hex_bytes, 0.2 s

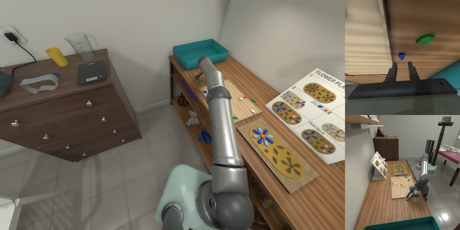R 316 600 770, 51 81 30, -51 0 86, 29. Base. Camera 641, 0 82 57, 100 0 0

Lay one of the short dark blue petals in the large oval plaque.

800800800800800800BD1800800800
